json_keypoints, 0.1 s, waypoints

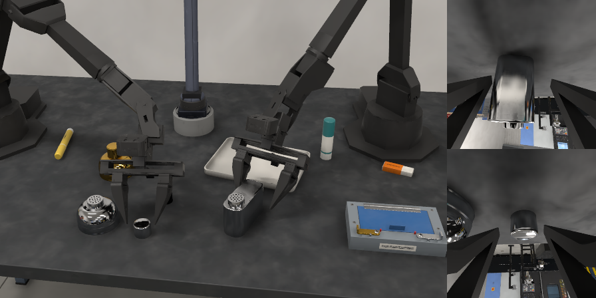R 398 -62 30, 63 -2 -77, 3 100 0, 50. L 339 148 33, 62 -32 -72, 46 89 0, 66. Camera 1107 123 602, -86 -4 -52, -4 100 -2
{"right": {"points": [321.9, -59.5, 122.6, 396.9, -96.7, 29.8, 398.7, -26.7, 29.6]}, "left": {"points": [264.2, 185.4, 118.9, 358.2, 185.8, 32.8, 318.9, 109.3, 32.6]}}

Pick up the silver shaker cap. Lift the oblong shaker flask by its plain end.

{"right": {"points": [327.9, -58.7, 115.0, 403.3, -95.6, 22.3, 404.8, -25.5, 22.2]}, "left": {"points": [272.6, 180.9, 108.9, 366.9, 181.2, 23.1, 327.2, 104.9, 22.4]}}
